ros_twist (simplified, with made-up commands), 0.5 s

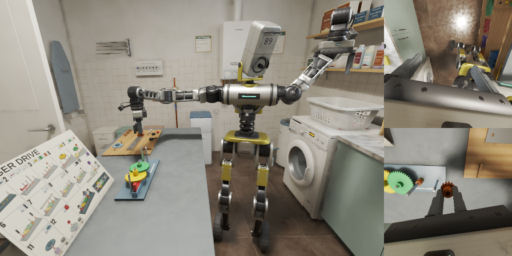R 389 -550 181, 0 0 -100, -86 -52 0, 21. L 229 332 466, 0 0 -100, 0 -100 0, 110. Base. Camera 1208 17 507, -90 -30 -32, -30 95 -3

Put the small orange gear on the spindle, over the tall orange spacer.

right_twist: {linear: {x: 0.172, y: 0.110, z: -0.012}, angular: {x: 0.00, y: 0.01, z: 0.00}}
right_gripper: {position: 0.000}
left_twist: {linear: {x: 0.000, y: 0.000, z: 0.000}, angular: {x: 0.00, y: 0.00, z: 0.00}}
left_gripper: {position: 0.110}
cmd_vel: {linear: {x: 0.000, y: 0.000}, angular: {z: 0.000}}
